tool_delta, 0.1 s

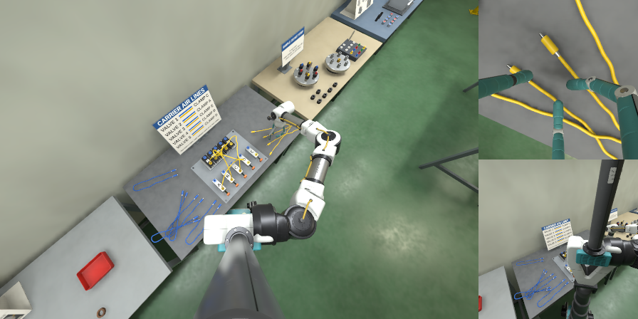R 263 1103 624, -7 100 -6, 73 9 67, 45, tips 0 -47 200, 17 10 200, -17 10 199. Base. Head -2 69. Camera 1144, 0 93 36, 100 0 0

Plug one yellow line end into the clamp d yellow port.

R505503499496500500501t500500499i501500500m500500500 B500500500
